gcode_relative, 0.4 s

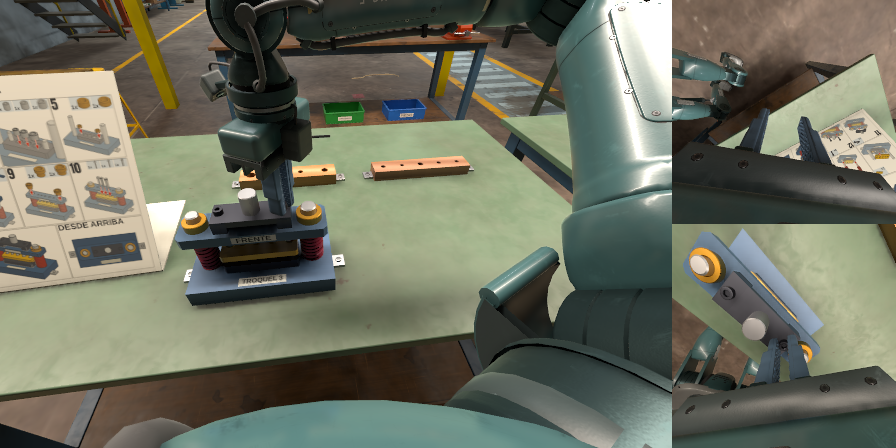R 395 -142 140, 0 0 -100, 58 -82 0, 12. L 389 360 238, 0 0 -100, 94 34 0, 40. Base. Head -32 43. Camera 100 -44 381, 62 -39 -68, -53 -85 0

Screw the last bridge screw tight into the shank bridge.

T1 G91 G1 X0.8 Y0.7 Z-0.2 A0.3 B-0.2 C-51.6 S0.0
